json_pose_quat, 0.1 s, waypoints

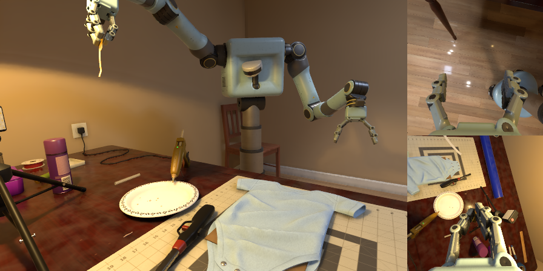R 664 -592 1188, 55 5 -83, 50 -82 28, 2. L 490 250 827, 35 -26 -90, -59 -81 0, 104. Camera 1249 -423 1044, -98 11 -19, 12 99 -5
{"right": {"position": [0.664, -0.592, 1.188], "rotation": [0.063, 0.910, 0.296, 0.284], "gripper": 0.002}, "left": {"position": [0.490, 0.250, 0.827], "rotation": [0.071, 0.927, -0.301, 0.214], "gripper": 0.104}}

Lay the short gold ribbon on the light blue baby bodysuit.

{"right": {"position": [0.665, -0.591, 1.206], "rotation": [0.063, 0.910, 0.295, 0.284], "gripper": 0.005}, "left": {"position": [0.490, 0.249, 0.846], "rotation": [0.070, 0.927, -0.301, 0.212]}}
